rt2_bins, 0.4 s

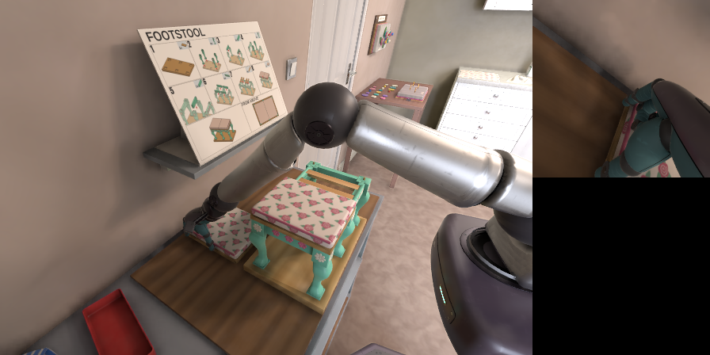R 737 -29 48, 0 0 -100, 98 -20 0, 62, tips 15 -6 125, 15 99 126, 6 44 75, -10 40 67, -21 39 60. Base. Camera 337 433 659, 30 -78 -55, -93 -37 1

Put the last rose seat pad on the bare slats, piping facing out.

0 119 92 127 125 130 130 92 127 130 128 128 128 128 128 128 128 128 128 127 128 128 128 128 128 128
